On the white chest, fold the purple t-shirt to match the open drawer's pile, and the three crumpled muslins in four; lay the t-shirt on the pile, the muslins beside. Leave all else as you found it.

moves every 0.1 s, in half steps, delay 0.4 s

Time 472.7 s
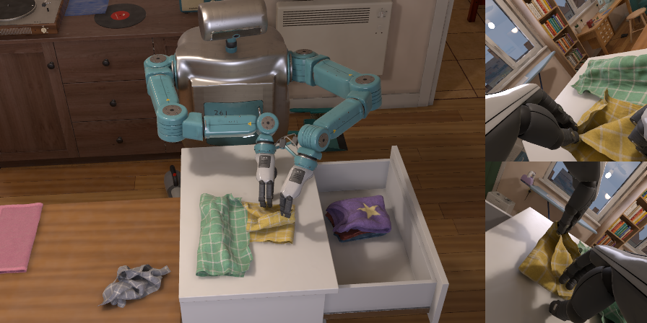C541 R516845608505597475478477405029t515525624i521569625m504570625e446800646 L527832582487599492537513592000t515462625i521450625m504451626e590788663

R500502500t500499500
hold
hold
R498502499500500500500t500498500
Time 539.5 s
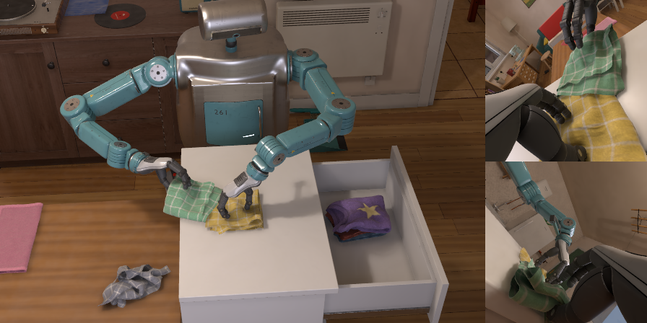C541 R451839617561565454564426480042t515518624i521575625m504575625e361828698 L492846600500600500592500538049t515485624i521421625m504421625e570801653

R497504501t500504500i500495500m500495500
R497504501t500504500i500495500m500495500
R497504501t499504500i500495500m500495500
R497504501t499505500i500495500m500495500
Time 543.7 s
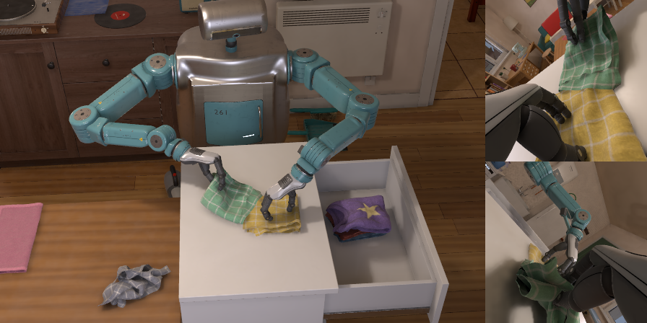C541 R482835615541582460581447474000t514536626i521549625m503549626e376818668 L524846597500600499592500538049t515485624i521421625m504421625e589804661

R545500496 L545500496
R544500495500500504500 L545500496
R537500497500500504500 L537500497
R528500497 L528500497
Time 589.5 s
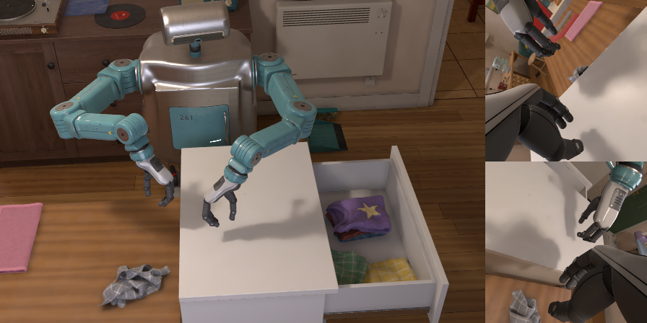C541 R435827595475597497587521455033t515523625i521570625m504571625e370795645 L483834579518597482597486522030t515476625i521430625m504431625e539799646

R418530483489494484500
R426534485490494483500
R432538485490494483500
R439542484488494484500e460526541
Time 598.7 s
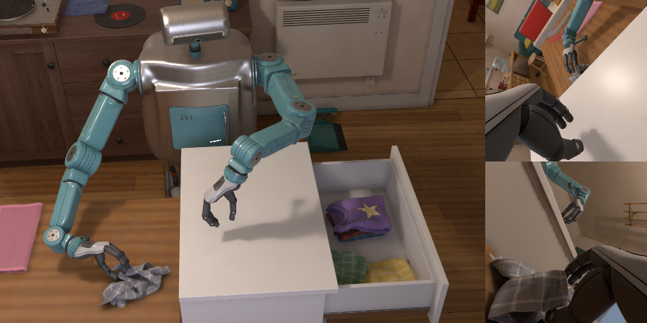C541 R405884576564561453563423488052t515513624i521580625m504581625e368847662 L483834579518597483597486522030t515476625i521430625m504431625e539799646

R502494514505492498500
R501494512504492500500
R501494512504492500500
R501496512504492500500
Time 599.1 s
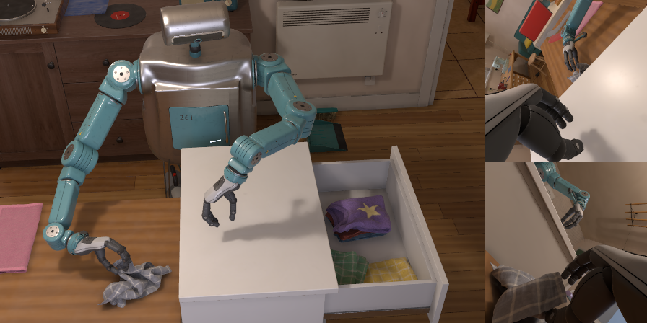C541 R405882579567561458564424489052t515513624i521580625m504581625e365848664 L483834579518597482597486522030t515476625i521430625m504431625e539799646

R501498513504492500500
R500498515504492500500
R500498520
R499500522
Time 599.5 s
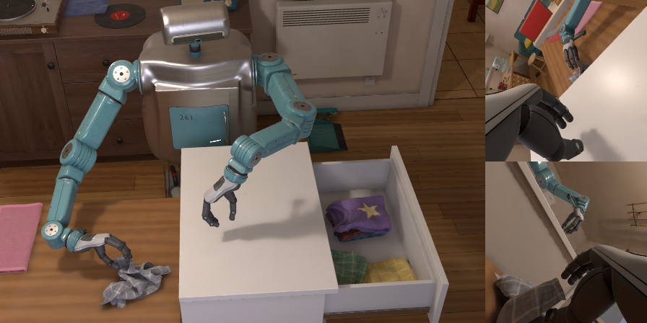C541 R406881582569562464564423490052t515513624i521580625m504581625e364847664 L483834579518597483597486522030t515476625i521430625m504431625e539799646

R500500520
R500500515
R500498509
hold
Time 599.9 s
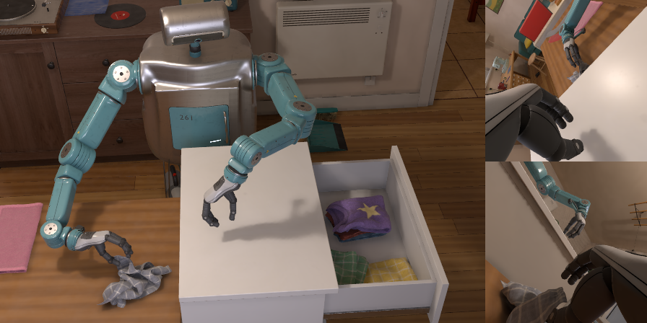C541 R406880585571563469564424491052t515513624i521580625m504581625e362847665 L483834579518597483597486522030t515476625i521430625m504431625e539799646

hold
hold
R497502501t500505500i500496500m500495500
R495502502
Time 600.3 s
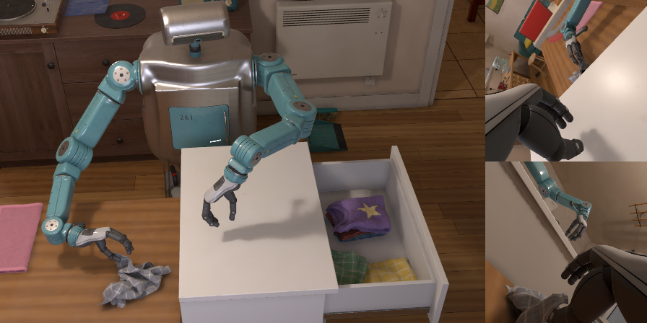C541 R406880589571563469564424491052t515513624i521580625m504581625e359849670 L483834579518597483597486522030t515476625i521430625m504431625e539799646

R495502502t500505500i500496500
R495502502t500504500i500496500m500496500
R494502504i500496500m500496500
R494502504t500503500i500496500m500496500
R494502504t500503500i500496500m500496500
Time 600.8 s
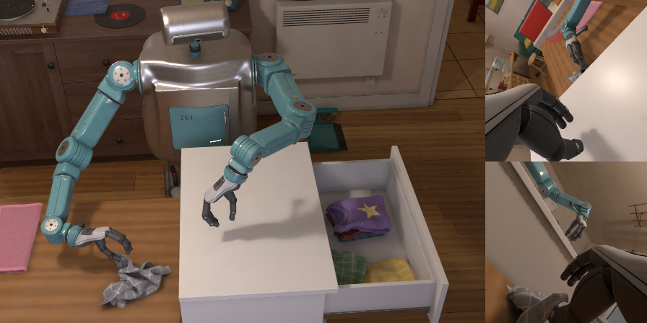C541 R405880589571563469564424491046t515516624i521577625m504577625e359849670 L483834579518597482597486522030t515476625i521430625m504431625e539799646

R495502502t500503500m500496500
R495502502t500503500i500496500m500496500
R494502504t500503500m500496500
R494502504t500503500i500497500m500496500
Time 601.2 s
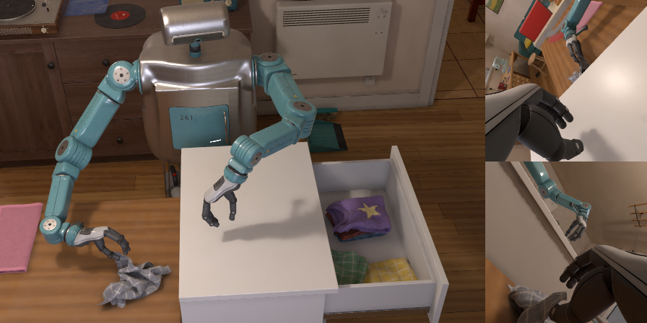C541 R404881590571563469564424491036t515520624i521572625m504572625e359849670 L483834579518597482597486522030t515476625i521430625m504431625e539799646

R495500502t500503500i500497500m500496500
R496502500t500503500i500497500m500496500
R496504500t500503500i500497500m500496500
R497504501t500503500i500497500m500496500
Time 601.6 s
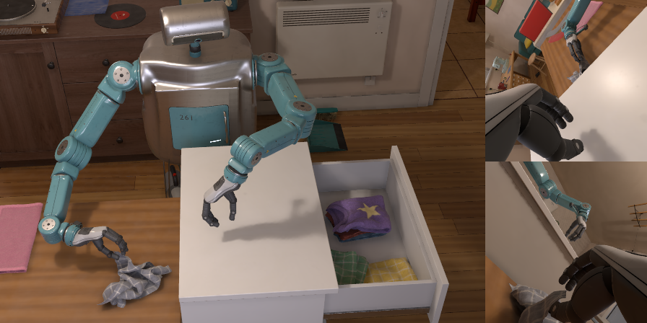C541 R403881591571563469564424491028t515524624i521567625m504567625e358849671 L483834579518597482597486522030t515476625i521430625m504431625e539799646

R497504501t500503500i500497500m500496500
R497504501t500503500i500496500m500496500
R496504500t500504500m500496500
R498502499i500496500m500496500
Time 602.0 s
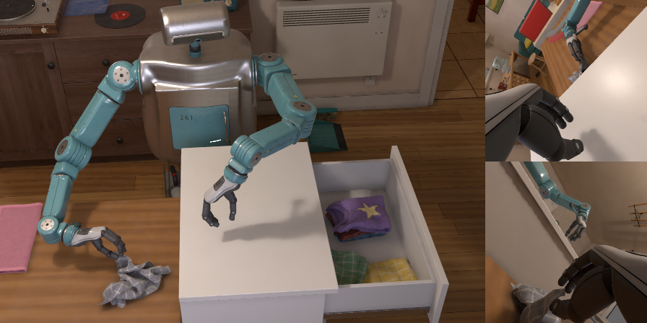C541 R402882591571563469564424491022t515527624i521564625m504563625e358849671 L483834579518597482597486522030t515476625i521430625m504431625e539799646

Rt500504500i500496500m500495500
Rt500504500i500496500m500495500
Ri500496500m500495500
Rt499504500i500496500m500495500
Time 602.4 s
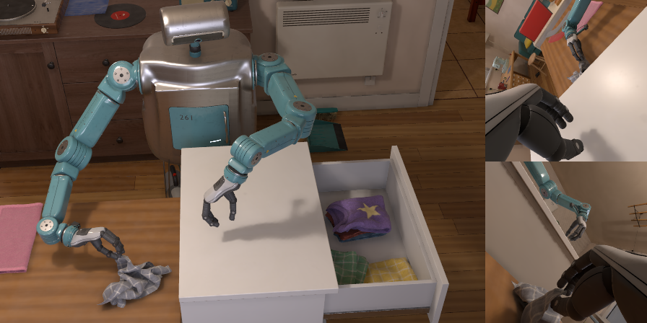C541 R401882591571563469564424491013t516531624i521560625m504557625e358849670 L483834579518597482597486522030t515476625i521430625m504431625e539799646

Rt499504500i500496500m500495500
Rt500504500i500496500m500496500
Rt500504500i500495500
Rt500505500i500495499
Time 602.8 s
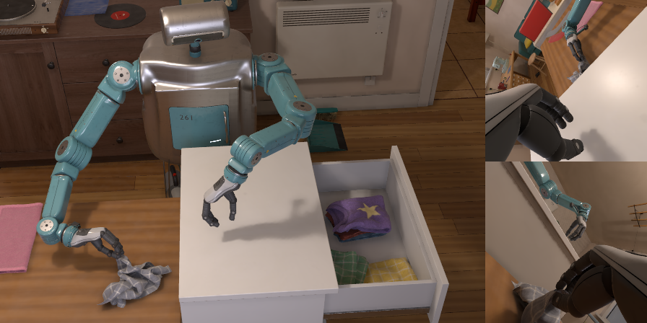C541 R401882591571563469564424491003t516535624i521555625m504551625e359849670 L483834579518597482597486522030t515476625i521430625m504431625e539799646

Rt500506500i500495499
Rt500504499i500498499
Rt501507497i499495498m500496498
Rt501510497i499493498
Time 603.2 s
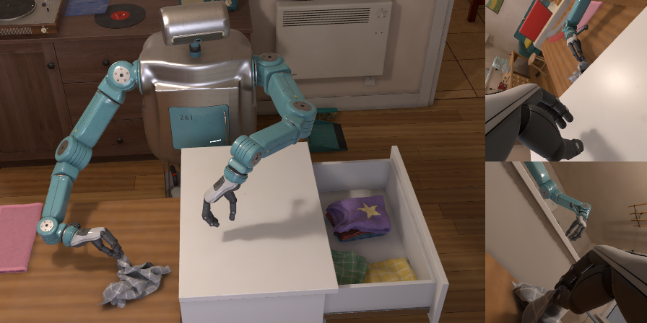C541 R401882591571563469564424491000t515537625i521552626m504548626e359849670 L483834579518597482597486522030t515476625i521430625m504431625e539799646

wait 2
R501486498502504501500
R504470495503508503500
R505452494501512507500
R509440491503516508500
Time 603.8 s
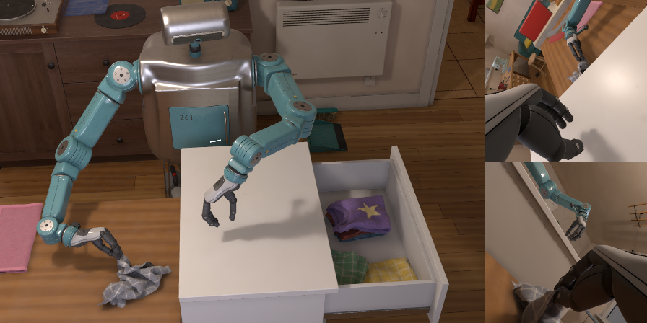C541 R401882591571563469564424491000t515538625i521550626m504548626e359849670 L483834579518597482597486522030t515476625i521430625m504431625e539799646

R510432491505518509500
R511432494505518509500
R511432496504518511500e457460518
R510432498503518508500e459454514
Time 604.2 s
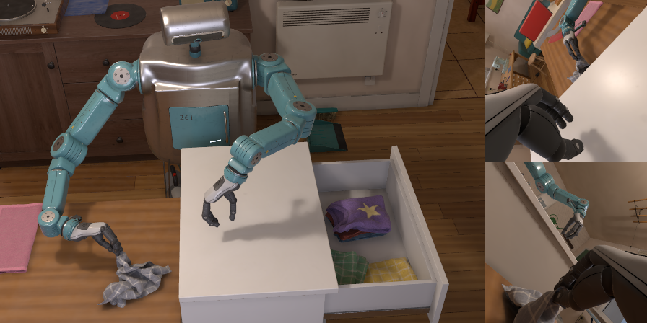C541 R402875589567566466566426486000t515538625i521550626m504548626e354848674 L483834579518597483597486522030t515476625i521430625m504431625e539799646

R511432500503518503500
R510434502504518502500
R510432502504518500500
R509432504503518499500
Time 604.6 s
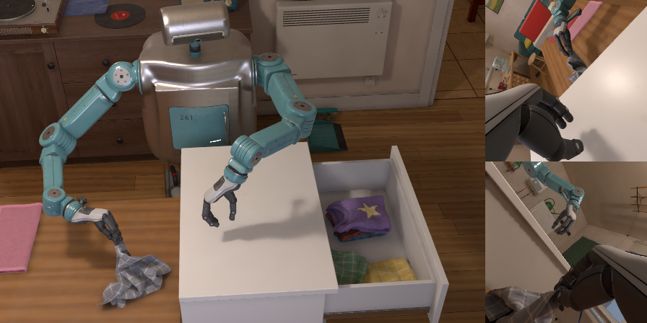C541 R404861588556572460568432474000t515538625i521550626m504548626e345842679 L483834579518597483597486522030t515476625i521430625m504431625e539799646

R509432504503518499500
R509434504503520497500
R509434504503520497500
R510432507503518497500
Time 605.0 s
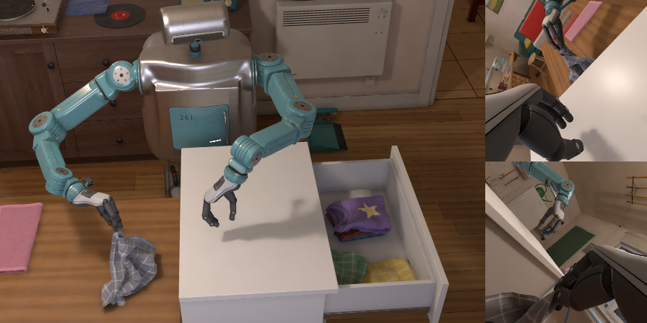C541 R405849588550574455566434464000t515538625i521550626m504548626e338833682 L483834579518597483597486522030t515476625i521430625m504431625e539799646

R512432508504518500500
R512434508504520500500
R511434505505520498500
R511434505503520497500e503482488
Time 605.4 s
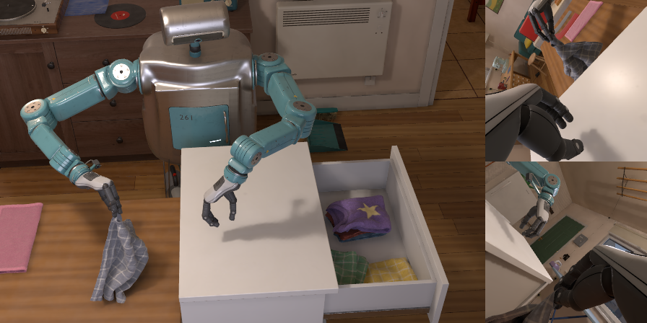C541 R407835589544574450559434454000t515538625i521550626m504548626e333821683 L483834579518597483597486522030t515476625i521430625m504431625e539799646

R511434505503520497500
R511434505503518499500
R513434506501516498500
R516434509499516497500
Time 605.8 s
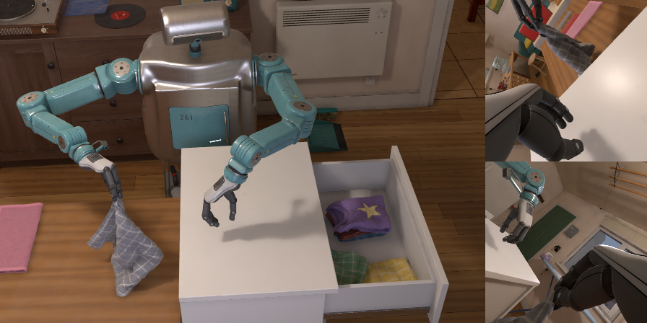C541 R409819590537576446551435444000t515539625i521550626m504548626e332813682 L483834579518597482597486522030t515476625i521430625m504431625e539799646

R516436509499516497500
R516436509501514498500
R517436510501514498500
R517436510499514497500
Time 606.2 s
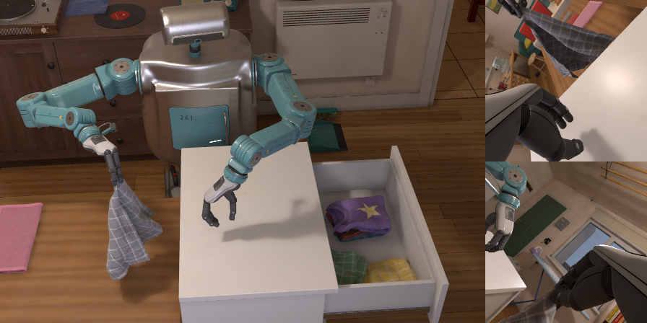C541 R412805591531576443543435437000t515539625i521550626m504548626e333810678 L483834579518597482597486522030t515476625i521430625m504431625e539799646

R519436511499514497500
R518436513498514499500
R518436513500516500500
R520438513501516498500e535454465
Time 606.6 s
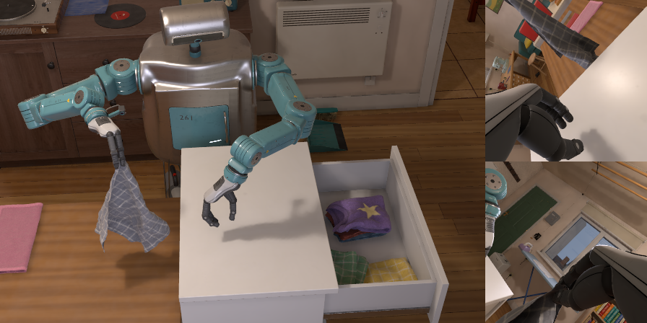C541 R415793593526576440536435433000t515539625i521550626m504548626e337806671 L483834579518597482597486522030t515476625i521430625m504431625e539799646

R523438512499514497500
R520436513499514497500
R522438514499514497500
R522438514498514499500
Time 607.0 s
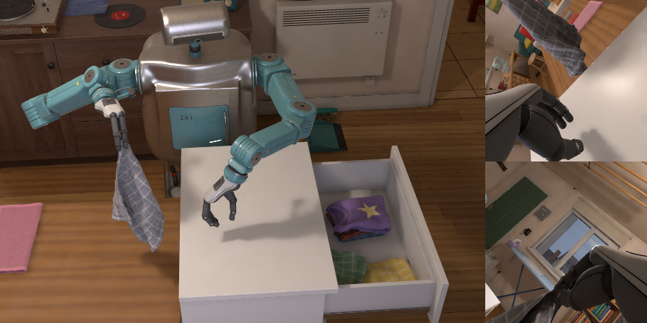C541 R418780595521575437528434430000t515539625i521550626m504548626e344800663 L483834579518597482597486522030t515476625i521430625m504431625e539799646

R524438515500514500500
R524438515501514498500
R519450511499512497500
R514464508498510499500
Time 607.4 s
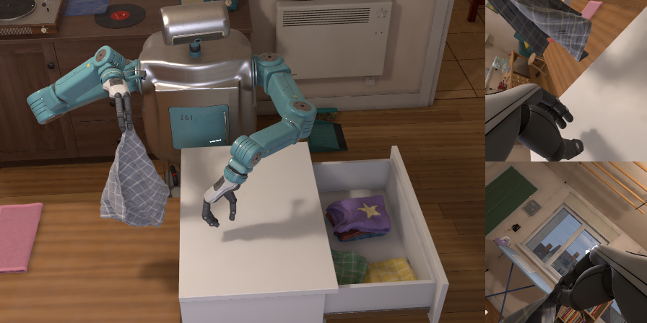C541 R423765598515574435518433428000t515539625i521550626m504548626e352790657 L483835579518597483597486522030t515476625i521430625m504431625e539799646

R506482505
hold
hold
hold
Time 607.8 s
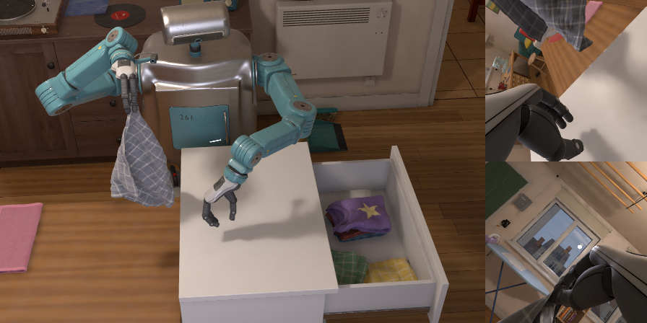C541 R427754601509574434510433426000t516539625i521550626m504548626e361780653 L483834579518597482597486522030t515476625i521430625m504431625e539799646

hold
hold
hold
hold
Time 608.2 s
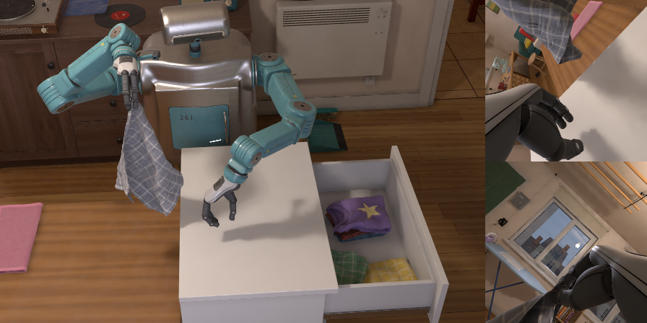C541 R428752601508574433509433426000t516539625i521550626m504548626e363778653 L483834579518597483597486522030t515476625i521430625m504431625e539799646

hold
hold
hold
hold
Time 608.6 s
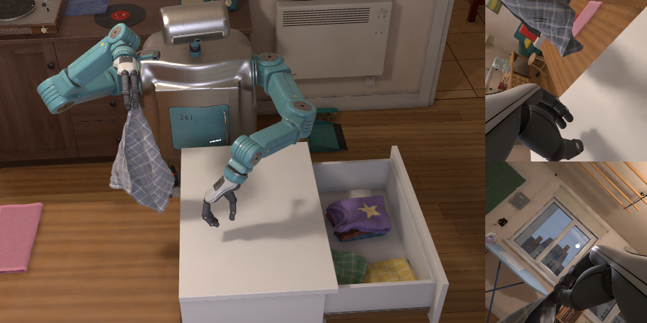C541 R428752601508574433509433426000t516539625i521550626m504548626e363778653 L483834579518597482597486522030t515476625i521430625m504431625e539799646

hold
hold
hold
hold
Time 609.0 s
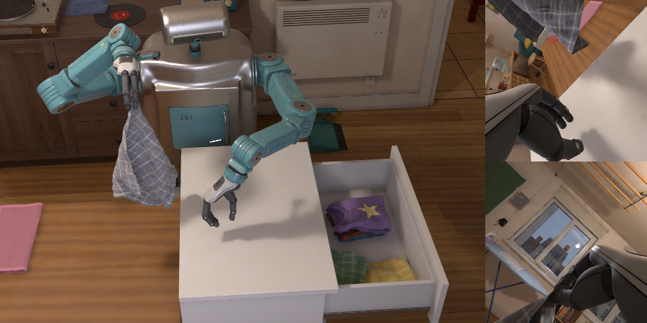C541 R428752601508574433509433426000t516539625i521550626m504548626e363778653 L483834579518597482597486522030t515476625i521430625m504431625e539799646

hold
hold
hold
hold
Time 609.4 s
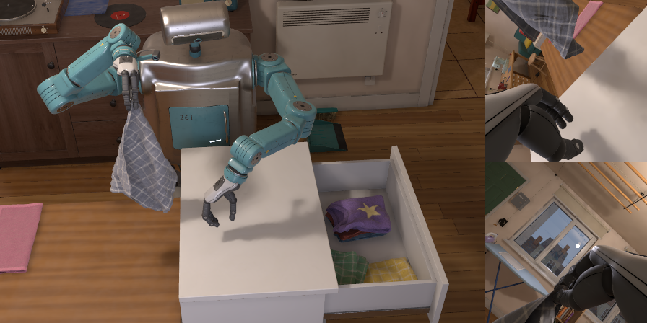C541 R428752601508574433509433426000t516539625i521550626m504548626e363778653 L483834579518597482597486522030t515476625i521430625m504431625e539799646

hold
hold
hold
hold
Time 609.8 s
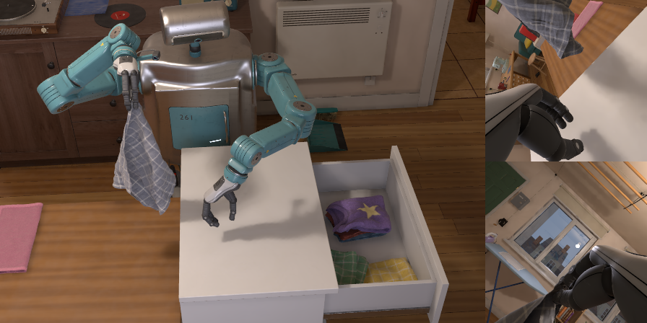C541 R428752601508574433509433426000t516539625i521550626m504548626e363778653 L483834579518597482597486522030t515476625i521430625m504431625e539799646

hold
hold
hold
hold
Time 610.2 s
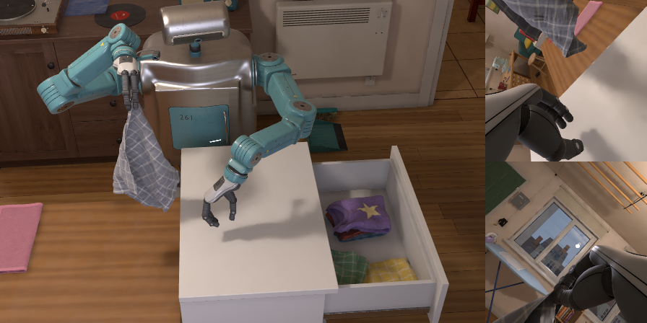C541 R428752601508574433509433426000t516539625i521550626m504548626e363778653 L483834579518597482597486522030t515476625i521430625m504431625e539799646

hold
hold
hold
hold
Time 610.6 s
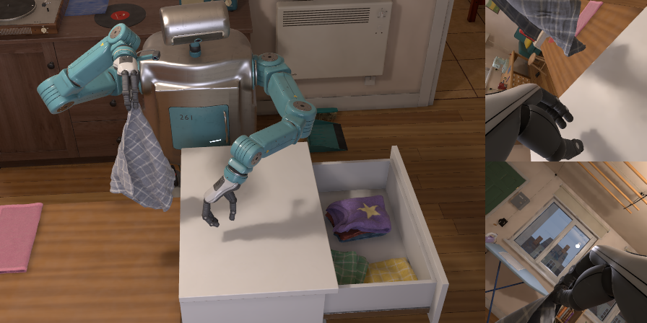C541 R428752601508574433509433426000t516539625i521550626m504548626e363778653 L483834579518597482597486522030t515476625i521430625m504431625e539799646

hold
hold
hold
hold
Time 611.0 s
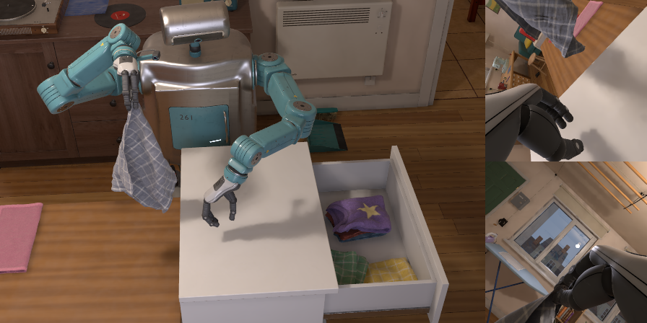C541 R428752601508574433509433426000t516539625i521550626m504548626e363778653 L483834579518597482597486522030t515476625i521430625m504431625e539799646

hold
R503498499500502500500 L508496501501494503500t500505500i500495500m500495500
R504496500500504500500 L515490505502486505500t500507500i500493500m500492500
R507494499502506501500 L527484508503478508500
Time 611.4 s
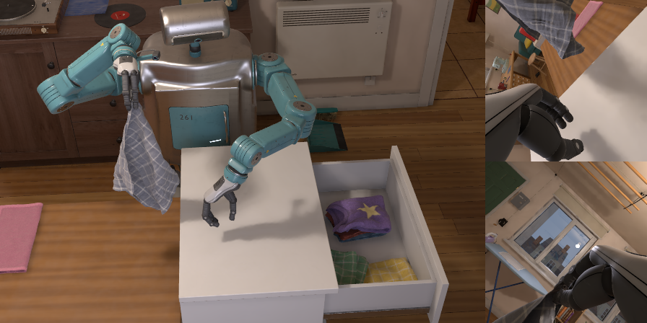C541 R428752601508574433509433426000t516539625i521550626m504548626e363778653 L483834579518597482597486522030t515476625i521430625m504431625e539799646

R509492500502506501500 L532480512505472509500
R510492498501506498500 L536478514506468511500
R510494498501508498500 L534478513506468511500
R512494499500508500500 L531480514506468511500
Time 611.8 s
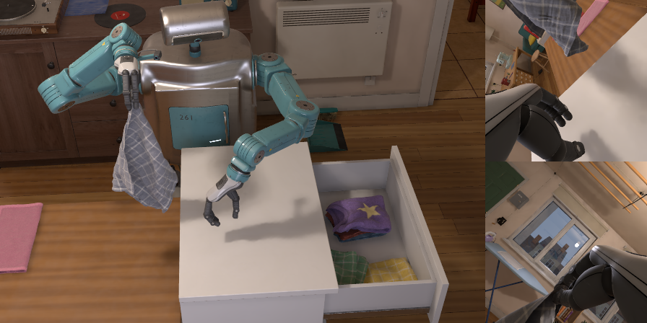C541 R428752601507574433508433426000t516539625i521550626m504548626e364777652 L485833580516597485595488528040t515481625i521425625m504425625e541799646

R512494499500508500500 L528480515506468511500
R512494499502508501500e515484500 L526480516506468511500
R512494499502508501500e517482501 L521478516506468511500
R513494499500508500500t500509497e521486498 L517478516506470511500
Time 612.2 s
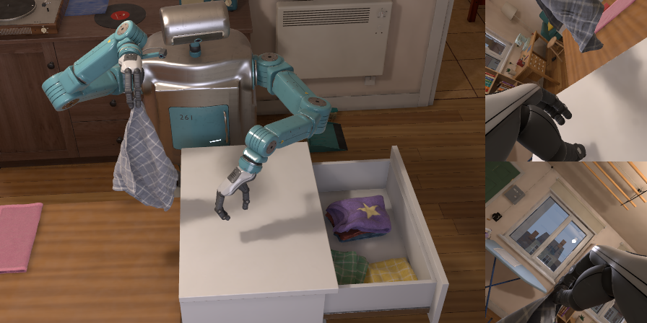C541 R430750601505575434504434425000t516539625i521550626m504548626e368775652 L492829582512599491589493546044t515483625i521424625m504423625e550798650

R513494499500508500500e521486498 L512480516504470511500
R514494498500508500500 L507482518505470513500
R514494498500508500500 L504480521504470515500
R516498498500510500500 L504482521503470517500
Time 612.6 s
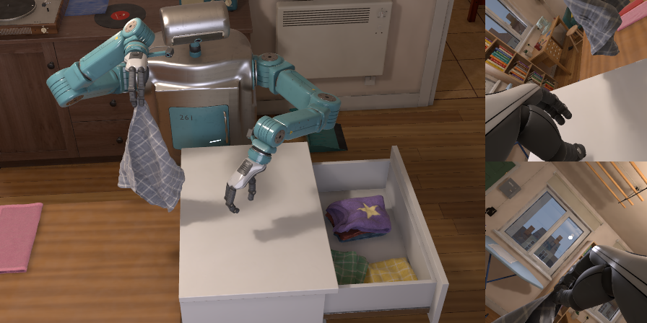C541 R432749601500575434500434425000t516539625i521550626m504547626e372771651 L497824586504600498574498567044t515483625i521424625m504423625e558797654

R516496498500510500500 L503480523502470516500e528492521
R518496499502510501500 L502480525502470516500e529490524
R518496499502510501500e525476507 L500480529503472519500
R519496497500510500500e522474510 L500482529503472519500
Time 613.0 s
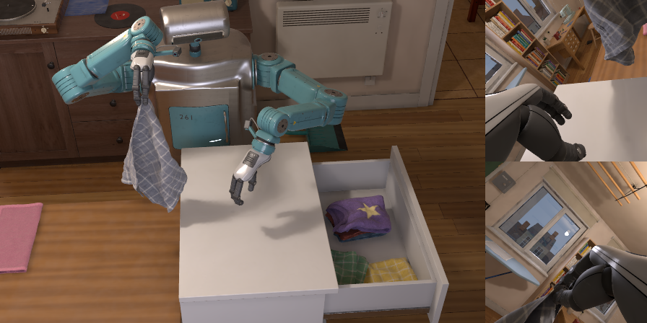C541 R435748600496575434495434425000t516539625i521550626m504547626e376768651 L498820590495600500557503582044t515483625i521424625m504423625e563796657

R519494497500510500500e524474511 L502482529503470519500
R521496498500510500500e529476509 L502482529501470518500
R521496498500510500500e529478509 L502482529502472516500
R521496498501510498500e529480509 L500482529503472517500
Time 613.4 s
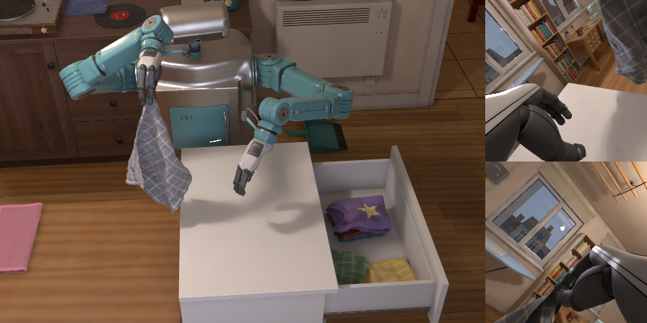C541 R439747600491576436490435425000t516539625i521550626m504547626e382765651 L498816596482598499538508592044t515483625i521424625m504423625e569795662

R521498498501510498500e531480509 L500484529503470519500
R521498498500510500500e533480510 L501486527503470519500
R521496498500510500500e532480512 L501486527501472518500
R519496497500512500500e532482512 L500488524499472517500
